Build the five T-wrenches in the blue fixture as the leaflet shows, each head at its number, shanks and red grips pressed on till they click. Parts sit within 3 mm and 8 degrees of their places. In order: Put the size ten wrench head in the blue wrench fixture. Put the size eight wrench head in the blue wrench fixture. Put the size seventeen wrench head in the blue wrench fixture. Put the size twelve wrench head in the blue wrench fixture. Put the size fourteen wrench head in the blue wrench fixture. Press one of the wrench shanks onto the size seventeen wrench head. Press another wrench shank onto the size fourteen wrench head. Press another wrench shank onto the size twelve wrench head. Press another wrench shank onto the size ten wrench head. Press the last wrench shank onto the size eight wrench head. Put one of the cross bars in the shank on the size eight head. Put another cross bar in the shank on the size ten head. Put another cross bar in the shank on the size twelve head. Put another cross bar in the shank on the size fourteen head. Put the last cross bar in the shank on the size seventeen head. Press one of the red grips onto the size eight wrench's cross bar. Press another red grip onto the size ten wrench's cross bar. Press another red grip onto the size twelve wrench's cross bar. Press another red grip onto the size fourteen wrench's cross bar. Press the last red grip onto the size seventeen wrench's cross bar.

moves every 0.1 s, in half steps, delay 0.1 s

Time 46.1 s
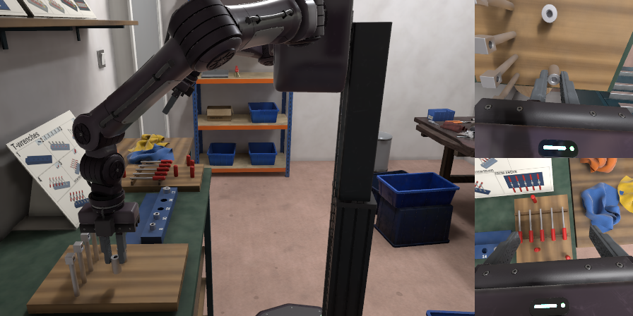C520 R437578596443582500499500600110e537530641 L437620427500600501600500501019e492504404

L510486603e461496531
L511498610
L510498608
L514498608500502500500
L514498608
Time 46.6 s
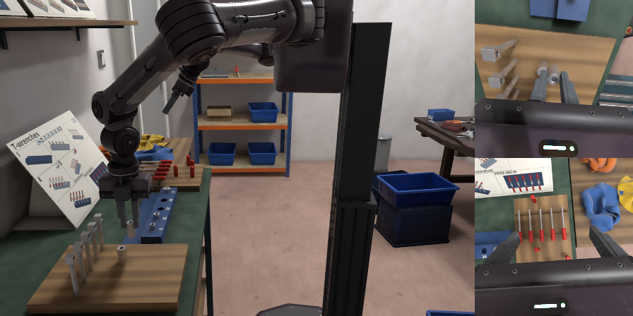C520 R437578597443582500499500600110e537530641 L438617455500600500600500502019e482505414

L514498606e450512565
L512498607e451508571
L512498607
L512498607
L512498607
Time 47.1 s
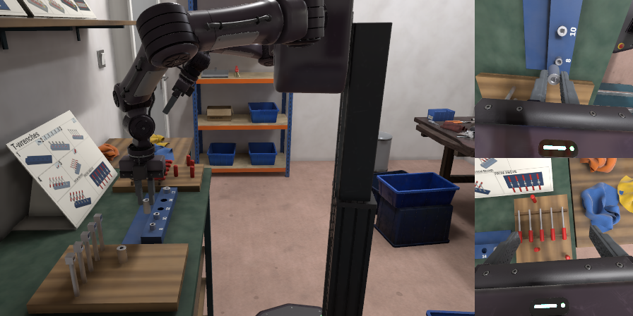C520 R437578597443582500499500600110e537530641 L441617485500600500600500501019e470509432

L512502602
L510518590e477520583
L508536569
L505544535
L503544507
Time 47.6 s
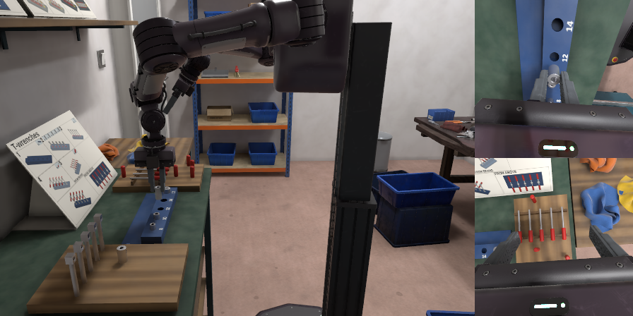C520 R437578597443582500499500600110e537530641 L443623510501600500600499501019e465515450

L503530497
L502514495
hold
hold
hold
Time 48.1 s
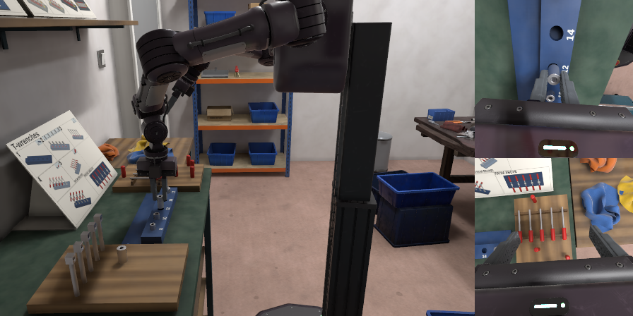C520 R437578597443582500499500600110e537530641 L443629510500600500600500501019e465518452

hold
L501498497
L500498496
hold
hold
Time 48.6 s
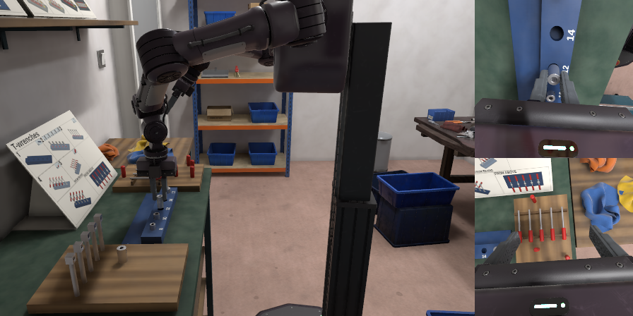C520 R437578597443582499499500600110e537530641 L443629510500600500600500501019e465518451

hold
L501504497
L501508497498500501500
L502510499
L502510499
hold
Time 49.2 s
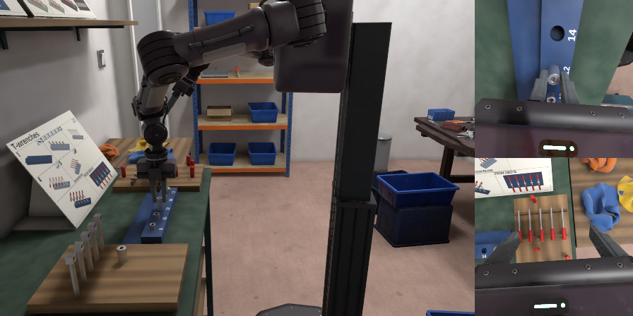C520 R437578597443582499499500600110e537530641 L443631510500600499600500501019e465519453

hold
hold
L501510497
L501522497
L501520497
